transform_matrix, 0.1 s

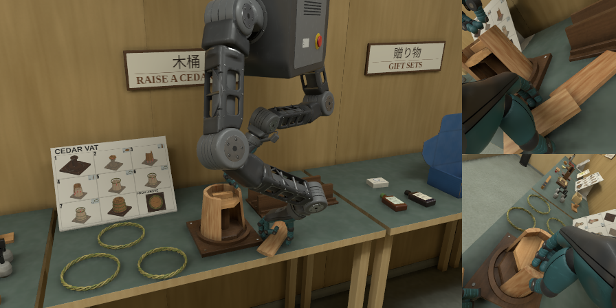R 90 102 188, -5 -5 -100, 66 74 -7, 20, tips 15 29 124, 23 64 126, 6 64 125, -10 40 66. L -46 100 21, 8 -4 -100, -100 2 -8, 69, tips 15 -5 124, 24 -88 126, 6 -89 125, -10 -40 66. Base. Camera -464 1096 692, 48 -81 -33, -86 -51 -1
right matrix: -0.746 0.664 -0.052 0.090 0.666 0.744 -0.054 0.102 0.003 -0.075 -0.997 0.188; gripper: 0.020; thumb: 0.015 0.029 0.124; index: 0.023 0.064 0.126; middle: 0.006 0.064 0.125; ring: -0.010 0.040 0.066
left matrix: -0.023 -0.996 0.083 -0.046 -0.999 0.020 -0.041 0.100 0.039 -0.084 -0.996 0.021; gripper: 0.069; thumb: 0.015 -0.005 0.124; index: 0.024 -0.088 0.126; middle: 0.006 -0.089 0.125; ring: -0.010 -0.040 0.066
base: 0.000 0.000 0.000

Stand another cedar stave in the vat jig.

left matrix: -0.023 -0.996 0.083 -0.046 -0.999 0.020 -0.041 0.100 0.039 -0.084 -0.996 0.016
